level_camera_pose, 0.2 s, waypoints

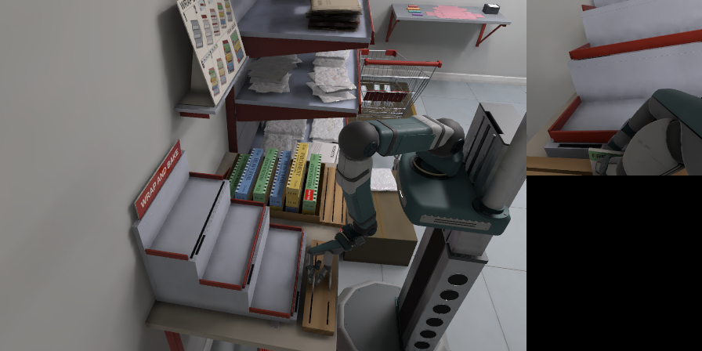R 150 940 669, -28 61 -74, -95 -4 32, 0, tips 15 38 124, 16 53 126, 7 45 64. Base. Camera 1845, 0 62 78, 100 1 0
R538735417472561426405496532000t500500500i500500500m500500500 B500500500

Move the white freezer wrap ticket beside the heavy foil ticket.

R538737417473561426405496532000t501506499i501494498m500500501
